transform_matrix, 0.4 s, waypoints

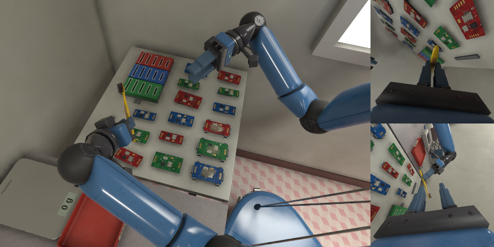R 559 -118 213, 28 93 -26, -4 28 96, 36. L 654 64 114, 26 -76 -60, 72 56 -40, 12. Base. Camera 363 282 653, 25 -48 -84, -84 -54 6
right matrix: -0.959 -0.041 0.279 0.559 0.258 0.277 0.926 -0.118 -0.115 0.960 -0.255 0.213; gripper: 0.036
left matrix: -0.641 0.721 0.261 0.654 0.326 0.564 -0.759 0.064 -0.695 -0.401 -0.597 0.114; gripper: 0.012
base: 0.000 0.000 0.000

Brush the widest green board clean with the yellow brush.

right matrix: -0.959 -0.040 0.280 0.569 0.259 0.277 0.925 -0.087 -0.115 0.960 -0.256 0.205
left matrix: -0.895 0.396 0.205 0.575 -0.104 0.262 -0.959 0.045 -0.434 -0.880 -0.193 0.150; gripper: 0.000
